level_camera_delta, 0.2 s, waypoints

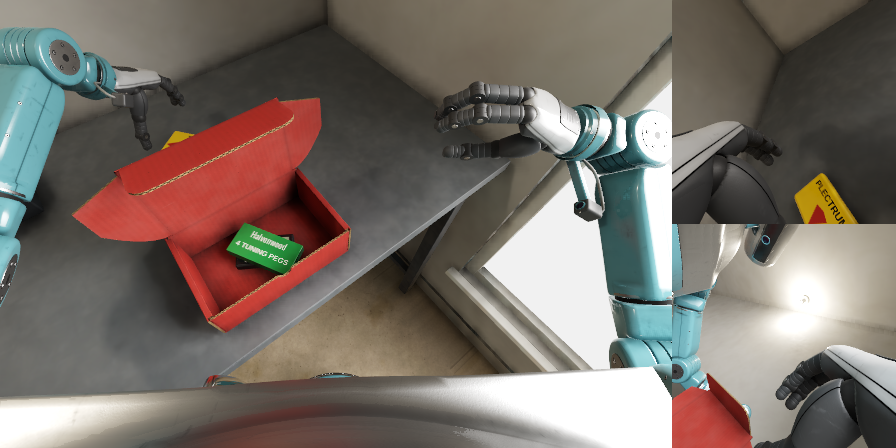R 139 281 286, -90 40 15, -42 -90 -12, 47, tips 15 16 124, 21 78 125, 4 78 125. L -340 442 492, 0 100 0, -23 0 -97, 96, tips 15 16 121, 22 -109 122, 4 -110 123. Base. Camera 1369, 0 86 50, 100 0 0

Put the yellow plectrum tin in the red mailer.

R500500500500500500501t500500500i500500500m500500500 L499502500500500500500t500499501i500500501m501501501 B500500500
